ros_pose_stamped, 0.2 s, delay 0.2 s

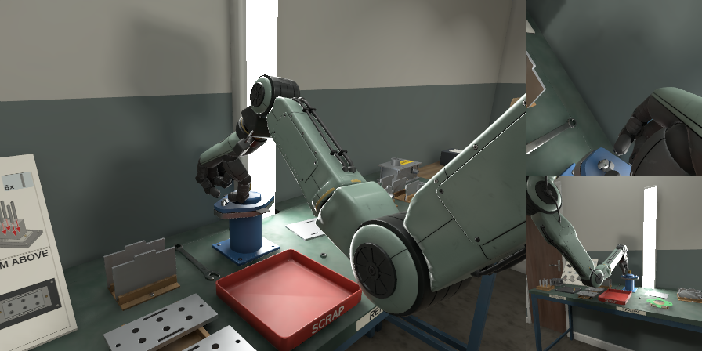R 739 150 136, 17 -12 -98, 76 65 5, 11, tips 22 35 128, 23 78 130, 7 52 89, -14 48 79. Base. Camera 54 292 396, 91 -30 -28, -32 -95 0
pose: {position: {x: 0.7394, y: 0.1497, z: 0.1355}, orientation: {x: 0.416, y: 0.903, z: -0.019, w: 0.103}}
gripper: {position: 0.0108}
thumb: {thumb_x: 0.0221, thumb_y: 0.0351, thumb_z: 0.1279}
index: {index_x: 0.0233, index_y: 0.0776, index_z: 0.1301}
middle: {middle_x: 0.0075, middle_y: 0.0523, middle_z: 0.0893}
ring: {ring_x: -0.0139, ring_y: 0.0482, ring_z: 0.0794}
base: {forward: 0.0000, left: 0.0000, turn_left: 0.000}

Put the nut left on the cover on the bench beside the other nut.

pose: {position: {x: 0.7398, y: 0.1502, z: 0.1241}, orientation: {x: 0.416, y: 0.903, z: -0.020, w: 0.106}}
gripper: {position: 0.0068}
thumb: {thumb_x: 0.0222, thumb_y: 0.0390, thumb_z: 0.1272}
index: {index_x: 0.0235, index_y: 0.0736, index_z: 0.1292}
middle: {middle_x: 0.0080, middle_y: 0.0523, middle_z: 0.0876}
ring: {ring_x: -0.0135, ring_y: 0.0482, ring_z: 0.0778}
base: {forward: -0.0001, left: 0.0000, turn_left: 0.000}
